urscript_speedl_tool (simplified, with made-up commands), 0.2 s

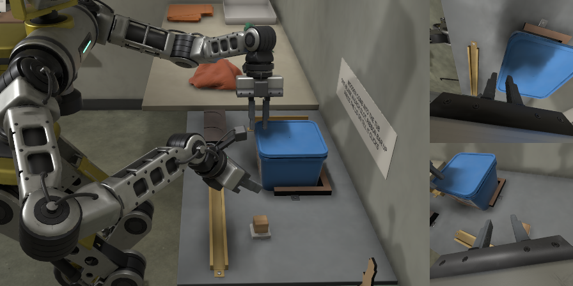R 78 605 810, 63 67 40, 54 0 -84, 40. L 110 561 988, 1 96 -27, 100 0 3, 20. Base. Camera 716, 0 53 85, 100 0 0

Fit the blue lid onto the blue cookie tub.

right: speedl(in_tool([0.000, 0.000, 0.000, 0.00, 0.00, 0.00]), a=5)
right: rq_move(162)
left: speedl(in_tool([-0.003, 0.003, 0.068, 0.00, 0.00, 0.00]), a=5)
left: rq_move(209)
set_base([0.000, 0.000, 0.00])
